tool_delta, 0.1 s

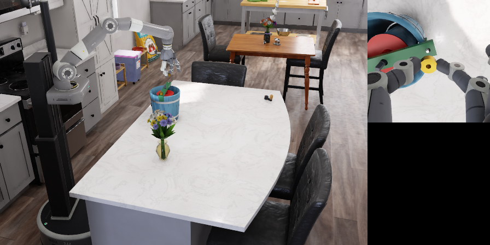R -122 942 2591, 0 100 0, 51 0 86, 21, tips 0 -23 175, 30 95 177, 0 20 177, -30 95 176. Base. Camera 1234, -1 46 89, 100 1 0

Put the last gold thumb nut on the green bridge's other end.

R500500504500500500485t500510496i500500499m500484494r500501500 B500500500
